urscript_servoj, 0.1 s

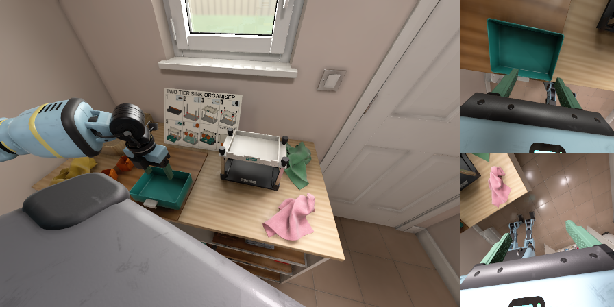R joints 149 59 -88 112 -55 113 -118, 351 -288 458, 0 1 -100, 0 -100 -1, 110. L joints 101 90 -86 132 -96 85 -126, 335 406 169, 5 1 -100, 21 -98 0, 75. Torso joints 461. Base. Head 27 44. Camera 152 38 582, 64 33 -70, 46 -89 0
servoj([2.6041, 1.0213, -1.5377, 1.9608, -0.9638, 1.9734, -2.0663]) # right
rq_move(0) # right
servoj([1.7578, 1.5692, -1.4963, 2.2958, -1.6696, 1.4793, -2.1961]) # left
rq_move(82) # left
set_torso([0.461])
set_base([0.000, 0.000, 0.0000])
set_head([0.4766, 0.7699])

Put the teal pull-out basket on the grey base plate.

servoj([2.6054, 1.0201, -1.5372, 1.9590, -0.9641, 1.9748, -2.0666]) # right
servoj([1.7366, 1.7217, -1.5513, 2.3913, -1.7111, 1.4119, -2.2238]) # left
set_base([0.000, 0.000, -0.0003])
